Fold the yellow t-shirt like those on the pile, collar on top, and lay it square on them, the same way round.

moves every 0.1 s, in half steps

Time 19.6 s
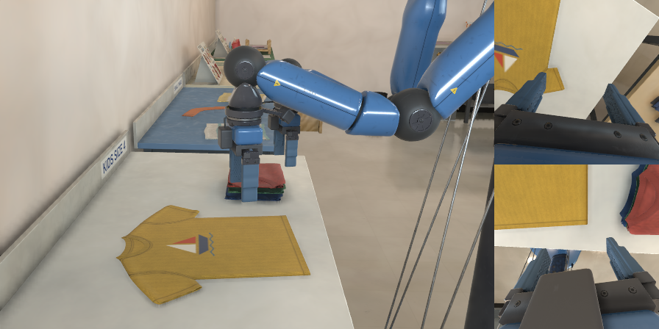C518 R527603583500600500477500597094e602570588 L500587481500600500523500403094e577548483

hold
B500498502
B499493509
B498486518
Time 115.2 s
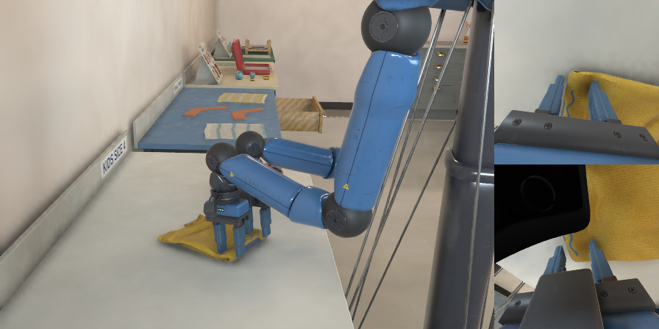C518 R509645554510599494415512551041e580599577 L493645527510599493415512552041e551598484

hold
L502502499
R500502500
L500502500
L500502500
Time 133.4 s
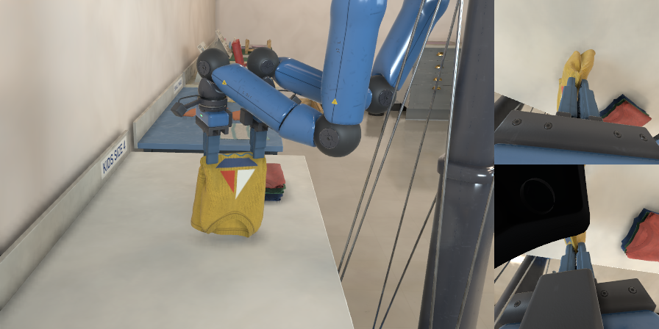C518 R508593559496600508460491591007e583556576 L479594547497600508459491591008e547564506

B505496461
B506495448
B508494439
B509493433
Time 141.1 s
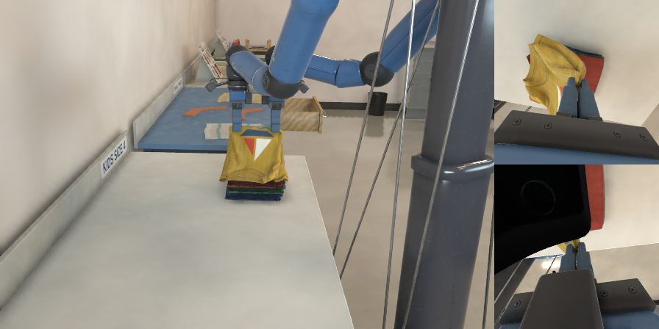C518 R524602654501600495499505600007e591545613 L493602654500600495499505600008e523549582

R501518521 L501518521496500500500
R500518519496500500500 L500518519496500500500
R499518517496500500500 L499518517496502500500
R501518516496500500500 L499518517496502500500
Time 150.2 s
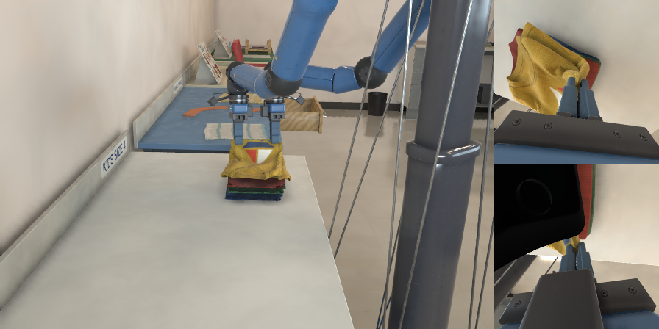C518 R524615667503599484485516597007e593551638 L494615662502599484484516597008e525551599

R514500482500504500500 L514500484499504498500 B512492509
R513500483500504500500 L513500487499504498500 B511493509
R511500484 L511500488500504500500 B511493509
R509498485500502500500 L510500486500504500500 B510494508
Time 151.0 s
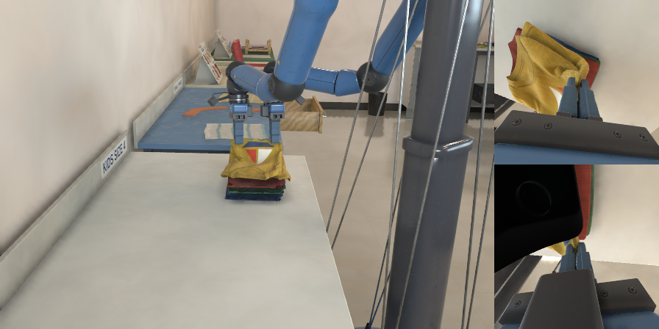C518 R524615667503599484485516598007e596555644 L494615662503599484484516597008e527554599

R506500491 L505498492 B505497503
B503498503
R501498497500502500500 L501500497
R501498497
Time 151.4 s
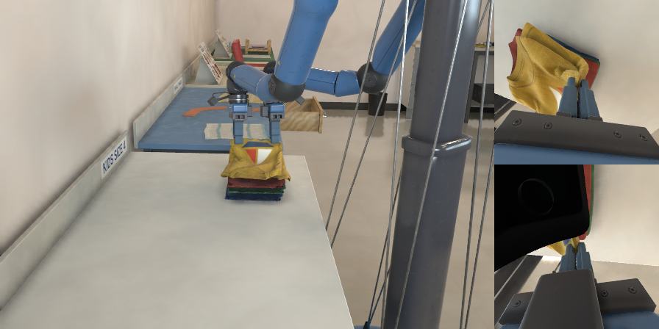C518 R524615667503599484485516597007e596556645 L494615662502599484484517597008e528555600

hold
hold
hold
hold
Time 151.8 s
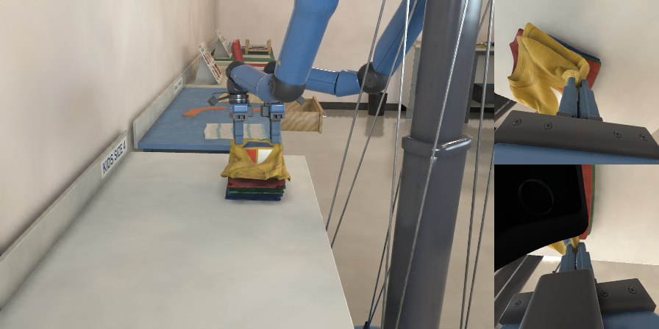C518 R524615667503599484485516598007e596556644 L494615662502599484484516597008e528555600

hold
hold
hold
hold
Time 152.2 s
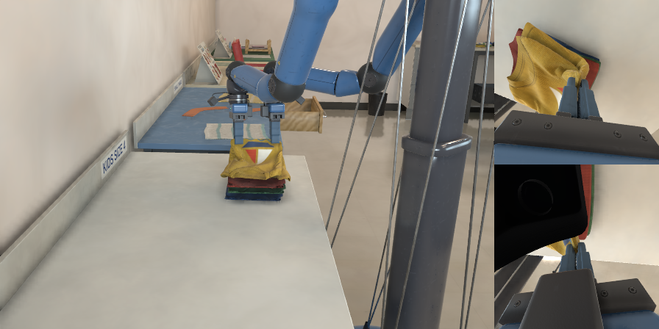C518 R524615667503599484485516598007e596556645 L494615662502599484484517597008e528555600

hold
hold
R500502500497502499500 L499502503497502499500
R499506503493504500500 L500506507494504499500
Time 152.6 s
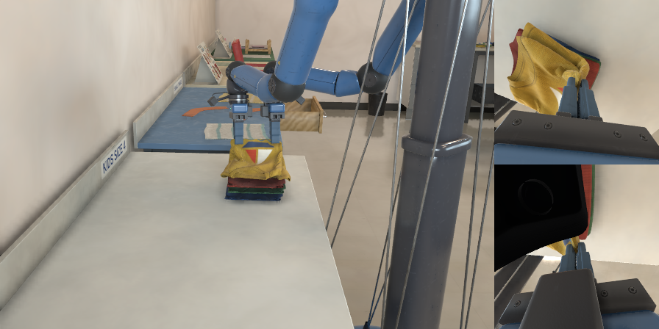C518 R524615667503599484485517598007e596556645 L494615662502598483484517597008e527554600

R499508506491504501500 L499508510492504498500
R499508506490504499500 L497508511490506499500
R500508504490506499500 L497508511490506499500
R499508503490506499500 L497508511490506499500
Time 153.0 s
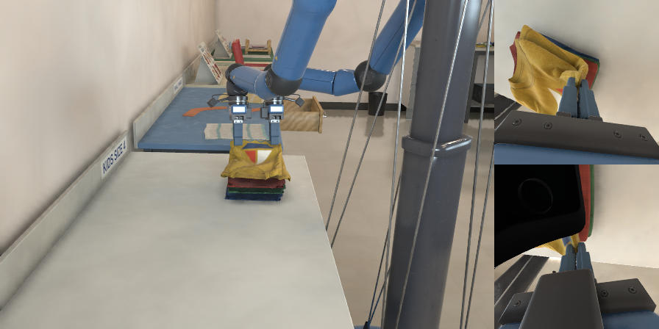C518 R524617668502597476489524597007e595554647 L493617664503597476489524596008e525551606

R498508504490504499500 L499508510490506499500
R498508504490504499500 L499508510490506499500
R500508504492506498500 L499508510493504500500
R499506503493504500500 L498506508494504499500
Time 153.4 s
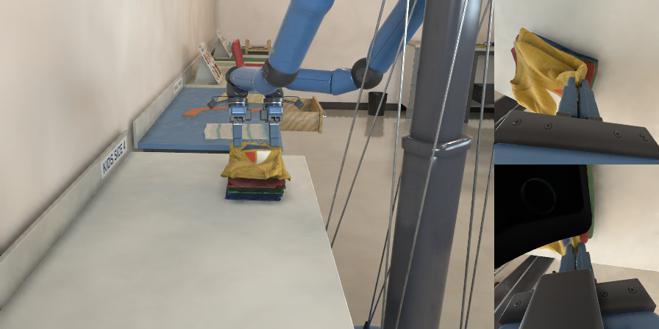C518 R524619669503595469493531595007e592553650 L493619667502595469493531595008e523546613

hold
hold
hold
R502500499 L500498500498500501500
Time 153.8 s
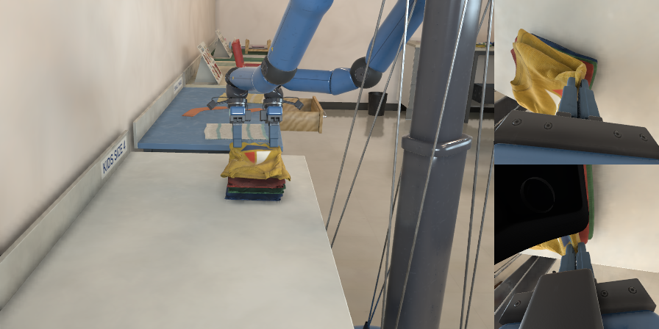C518 R524620669502595468494532594007e592553651 L493620667502595468494532595008e523545615

hold
hold
R502502499
hold
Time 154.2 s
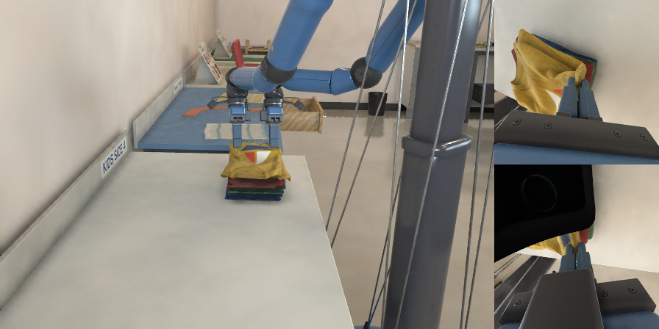C518 R524620669502595468494532594007e592553650 L493620668502594467494533594008e523545616

hold
hold
R500502500 L501504497
R500516500e498516501 L502516499e501518497
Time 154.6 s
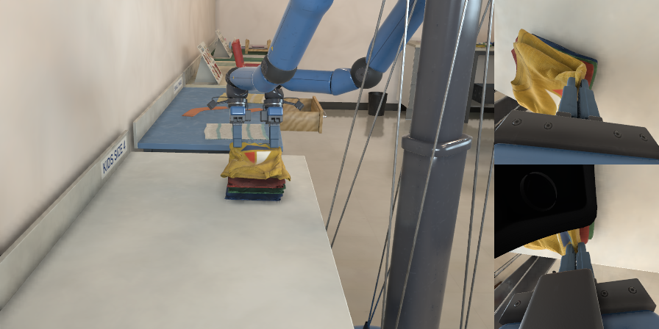C518 R524620669502595468493532594007e592553650 L493620667502594467494533594008e523545616

R500532500e500534500 L500532500e501536497
R500542500e500544500 L500542500e500544500
R500542500e500542500 L498542501e500542500
R500536500e500540500 L500536500e501542497
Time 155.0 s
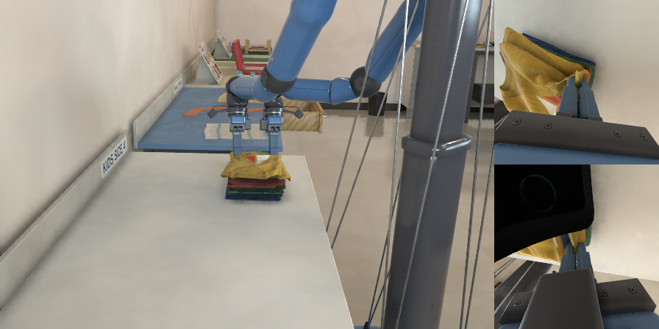C518 R524628669502595468494532594007e592561650 L493627667502594467494533594008e523553616

R500520500e500526500 L499520498e501528497
L501512494
L501512494
hold
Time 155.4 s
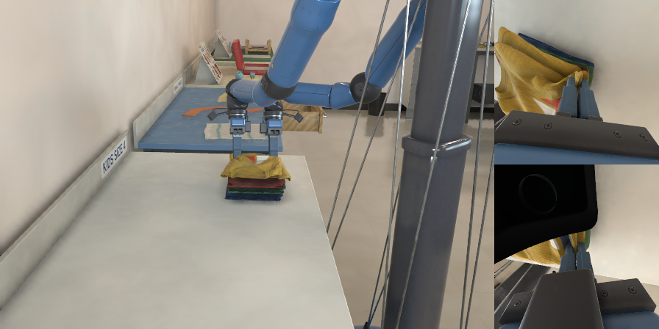C518 R524630669501595468493532594007e592564651 L493630668502595468494532594008e523556616

hold
hold
R502508499496500498500 L501514494497500499500
R503510501493502497500 L501516494494500499500
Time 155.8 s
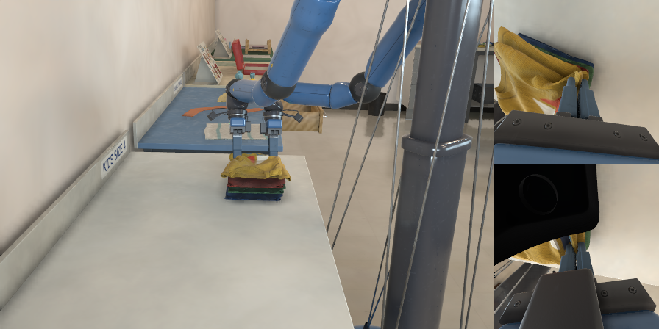C518 R524631669502594467493533594007e592564651 L493630668502594467494533594008e522556616

R503510501492502498500 L500518496492502498500
R503512501492500498500 L500520496490502499500
R501512502491500496500 L501524494487500499500
R502512499491500496500 L502522492487500499500
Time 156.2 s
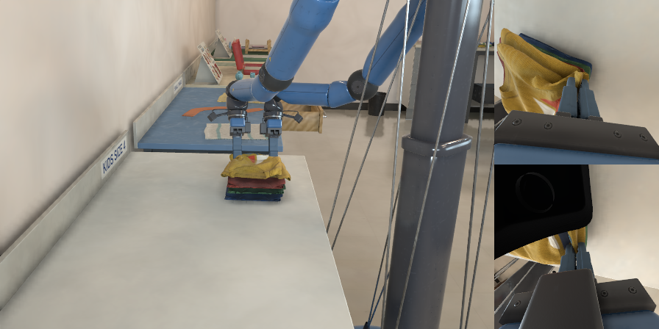C518 R524631670502592461495539592007e590562654 L493631669502592461494539592008e520550623

R501510497492500498500 L501522490492502498500
R501508497492500498500 L500520488493502500500
hold
hold
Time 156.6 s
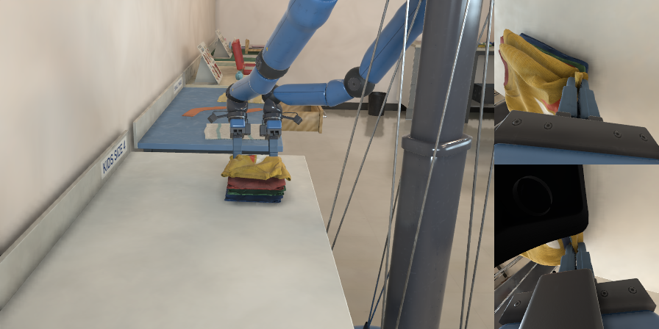C518 R524632670503590456495544590007e588561655 L493632669502590456495544590008e519543628

hold
hold
R498498497502500499500 L500510488
R500490496 L500504486502498499500
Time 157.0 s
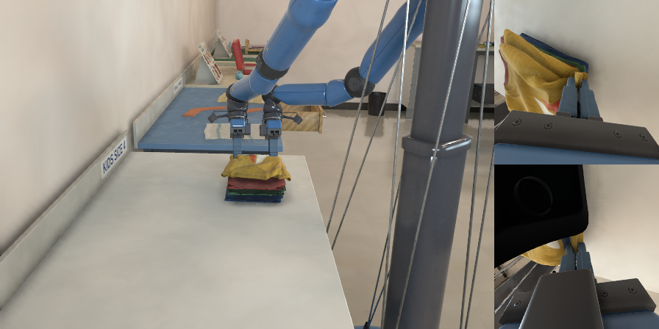C518 R524632670503590456495544590007e589561655 L493632669502590456495544590008e519544628

R500488496504500500500 L499502484
R498488497504500500518 L498498489504500500518
R499492498 L500498496
L501498497
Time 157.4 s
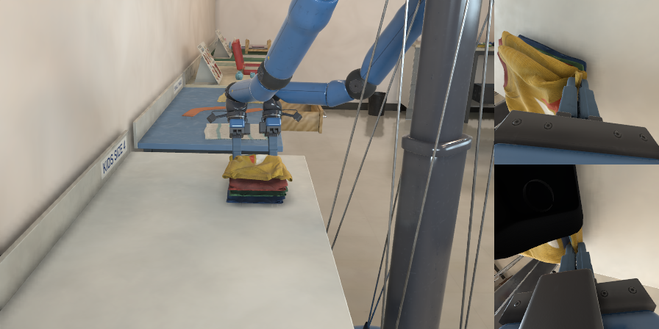C518 R524630669503591458495542591007e590562654 L493631667503591458495542591007e520550622

R501498502
R501498502503500501500
L500500500
L500498500503500501500
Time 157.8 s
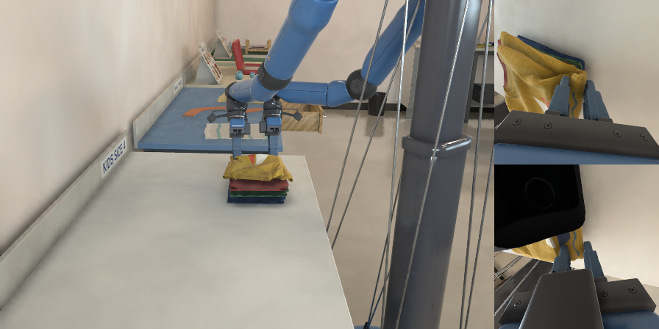C518 R524629670503591459495541591025e590562653 L493631667503591458495542591026e521550622

R500498500
R500498500503500501500 L500498500
R500498504506500501500 L500496504504500500500
R501496509507500500500 L501496509509500499500
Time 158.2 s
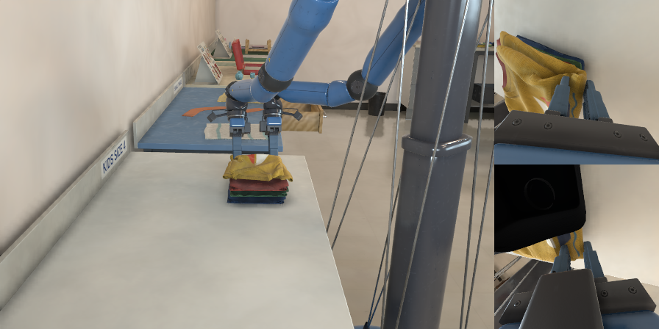C518 R524629670502592461495539592025e591563653 L493630667503592460495540592026e521552620

R500494514510500501500 L501494513512500500500
R500492514512500500500 L501492516512500500500
R500492514512500500500 L500492514510500501500
R500490514510500501500 L500492512510500501500
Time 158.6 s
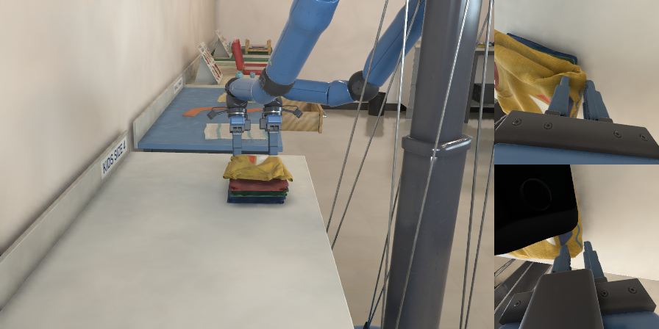C518 R524628673502595469495531595025e591563652 L493629670503595468495532595026e522554618

R501490509510500501500 L502490511510500501500
R502488506512500500500 L501486509510500501500
R500484504512500500500 L500484504512500500500
R500482504510500501500 L500482504512500500500
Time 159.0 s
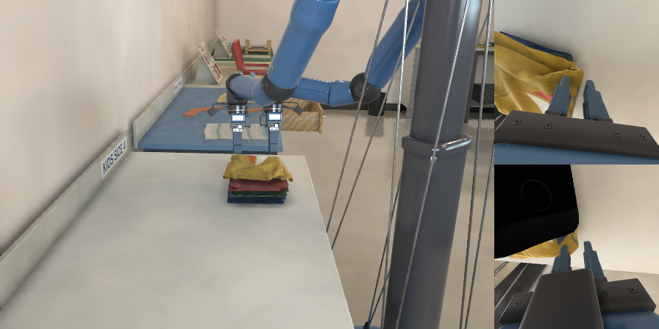C518 R524625675502597476495524597025e593565650 L493626672502597476495524597026e523558614

R500482504510500501500 L499482503510500501500
R499482503510500501500 L499482503510500501500
R500482500512500500500 L500484500512500500500
R500484496512500500500 L500484496512500500500
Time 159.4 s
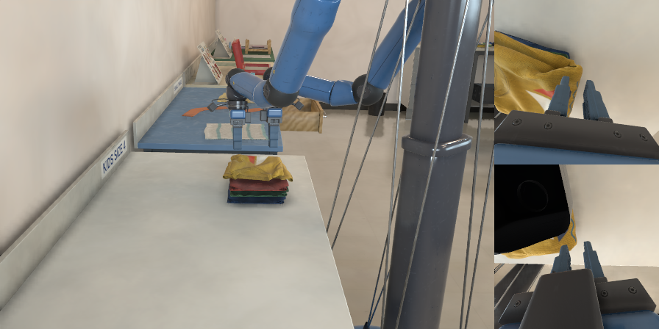C518 R524621676501599484495516599025e594566648 L493622673502599484495516599026e525561609

R500484488512500500500 L500484488510498501500
R501484483510500501500 L500484481511498503500
R501484476510500501500 L501484476513500501500
R501484471512500500500 L501484471512500500500
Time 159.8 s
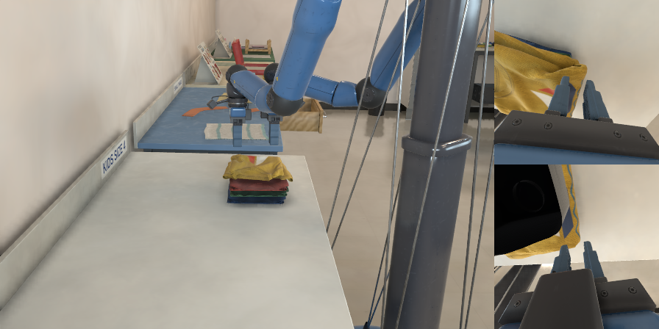C518 R524618673501600492495509600025e596567645 L493619670501600492494508599026e527566601

R500484467512500500500 L500484467510500501500
R500486467510500501500 L500486467510500501500
R501490478507500500500 L501492478
R500496493
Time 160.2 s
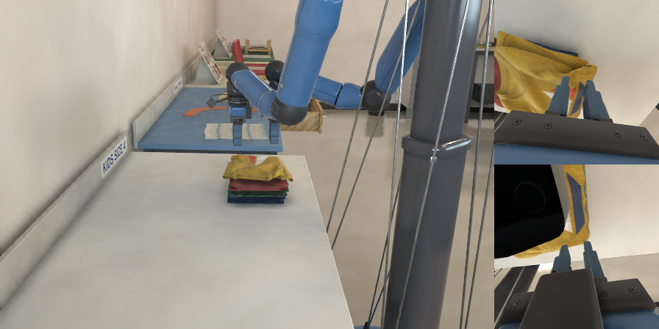C518 R524614666500600501495499600025e598569641 L493616663500600500494500600026e530569593

hold
hold
hold
hold
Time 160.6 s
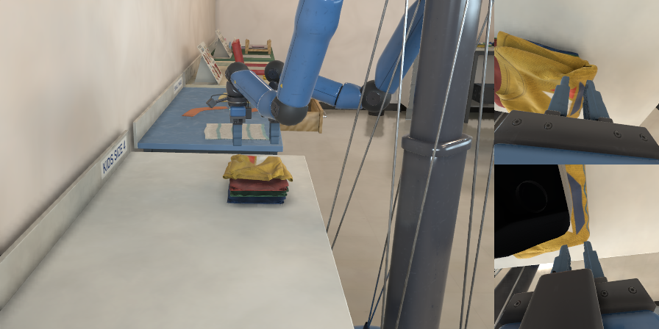C518 R524614666501600500495500600025e598569641 L493616663500600500494500600026e530569593

hold
R499498498
L500498500
hold
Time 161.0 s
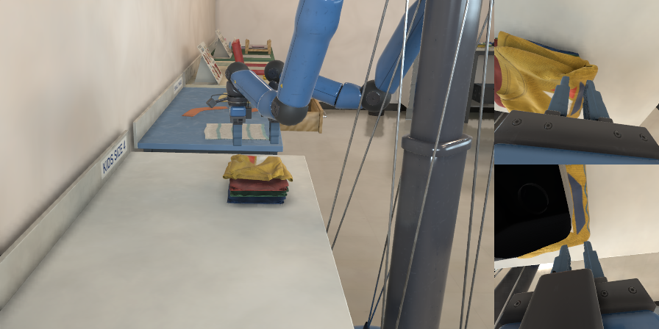C518 R524614666501600501495499600025e598569641 L493616663500600500494500600026e530569593

hold
hold
R506502491 L497502492
R513506483 L490504485500502500500
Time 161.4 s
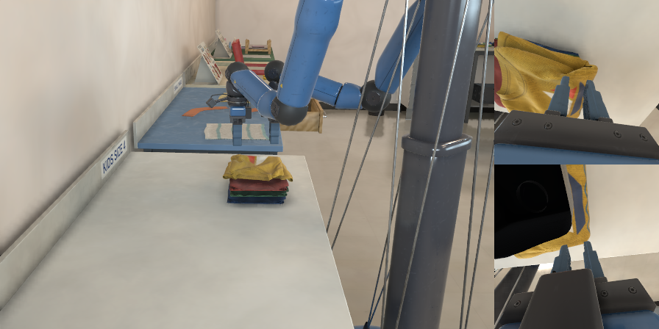C518 R524614665501600500495500600025e599569640 L493616663500600500494500600026e530569593

R517508475 L485504476
R519510469500502500503 L484506470500502500500
R524512463 L480508465
R527514460498502501500 L477508463500502500503
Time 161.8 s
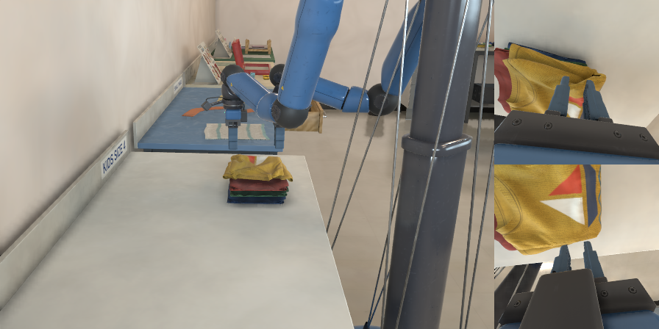C518 R528617659501600501496499600025e604571637 L489617657501600500495500600026e530571589

R529516456 L475510461
R530516453500502500500 L474510459501502502500
R531516455500502500500 L473510458501504502500
R531514455 L473510458
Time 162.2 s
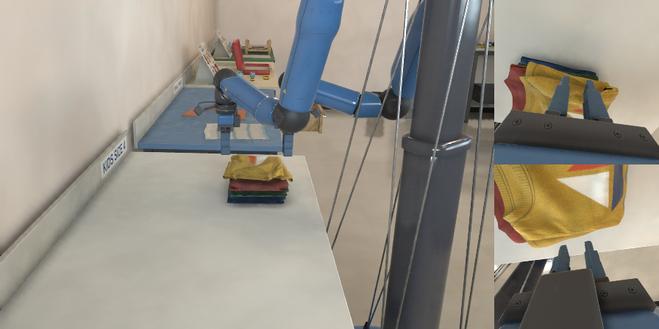C518 R535620649500600500497500600028e612574633 L483620648500600500498500600026e530572584

R531514455500502500500 L473508460500502500500
R528516459 L475508461500502500504
R524514463498502501503 L479508466
R522510467 L481508470498502501500
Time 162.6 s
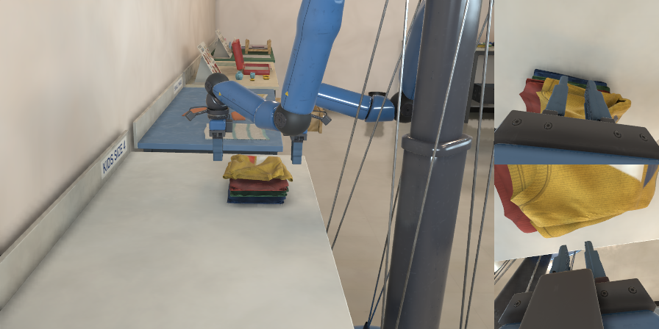C518 R541624640500600500499500600028e620575631 L478621639500600501499499600030e531573580

R519508474 L485506476
R513508480 L489504483
R507504489500502500500 L494502490
hold
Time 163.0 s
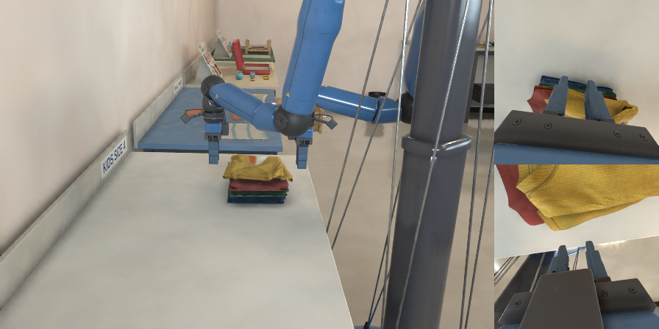C518 R544625635500600500499500600031e624575630 L475623635500600500500500600030e531573579

hold
hold
hold
hold
R499512498
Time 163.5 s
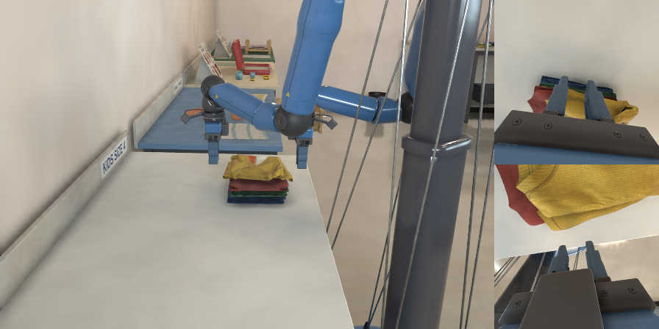C518 R544625635499600500500500600031e624575630 L475623635500600500500500600030e531573579

R497524499
R497528499
R494524499
R493518497499500498500
